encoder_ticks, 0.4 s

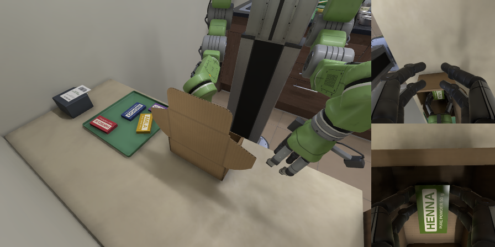R joints -21 -6 57 47 138 122 -22, 497 -43 18, 0 0 -100, -100 -1 0, 57, tips 18 -37 146, 18 36 146, -18 36 146, -18 -37 147. L joints 9 -8 73 49 85 -162 -121, 506 220 150, -4 -20 -98, 99 -17 0, 25, tips 18 21 147, 18 -21 146, -18 -21 146, -18 21 146. Torso joints 681. Base. Camera 847 158 542, -57 -41 -71, -57 82 -2
1814,1978,2698,2585,3617,3432,1799,57,18,-37,146,18,36,146,-18,36,146,-18,-37,147,2156,1961,2881,2604,3021,200,676,25,18,21,147,18,-21,146,-18,-21,146,-18,21,146,681,0,0,2048

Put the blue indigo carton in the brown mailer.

1815,1976,2708,2585,3611,3443,1791,65,18,-41,146,18,41,146,-18,40,146,-18,-41,147,2156,1961,2881,2604,3021,200,676,26,18,21,147,18,-21,146,-18,-21,146,-18,21,146,681,0,0,2048
